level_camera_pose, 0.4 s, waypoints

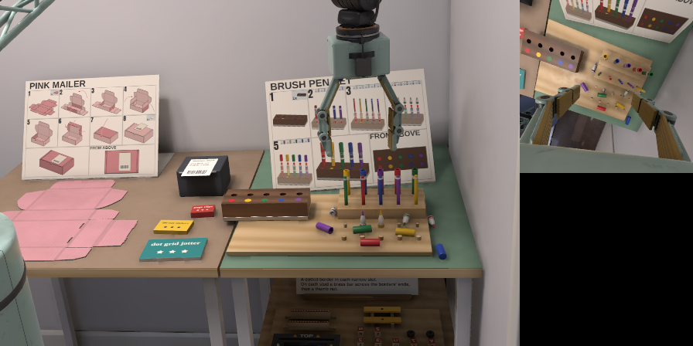R 176 541 1444, -1 100 -1, 100 1 6, 129. Base. Camera 1519, -3 38 93, 100 9 0
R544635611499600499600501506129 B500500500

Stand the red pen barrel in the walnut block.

R558643623500600500590500543067
